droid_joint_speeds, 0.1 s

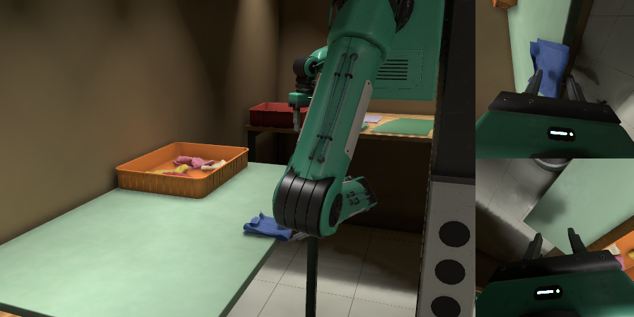R joints 34 84 -63 133 -114 72 87, 349 -382 178, 1 1 -100, 58 81 1, 54. L joints 12 35 -100 114 -51 -89 14, 270 111 6, 84 0 -54, -54 0 -84, 50. Torso joints 789. Base. Camera -26 1189 489, 36 -90 -26, -93 -37 -1

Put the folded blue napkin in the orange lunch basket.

[0.00, 0.00, 0.00, 0.00, 0.00, 0.00, 0.00, 0.51, 0.00, 0.01, 0.01, 0.06, 0.02, -0.02, -0.05, 0.57, 0.000, 0.000, 0.000, 0.00]
